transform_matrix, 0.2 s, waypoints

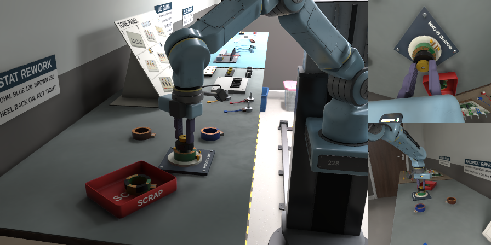R 498 -424 67, 0 -1 -100, 53 85 0, 24. Camera 1278 -254 405, -91 -21 -35, -22 98 -2
matrix: -0.847 0.532 0.000 0.498 0.532 0.847 -0.005 -0.424 -0.003 -0.004 -1.000 0.067; gripper: 0.024

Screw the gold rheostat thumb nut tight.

matrix: -0.490 0.872 -0.002 0.502 0.872 0.490 -0.005 -0.429 -0.003 -0.004 -1.000 0.067; gripper: 0.018
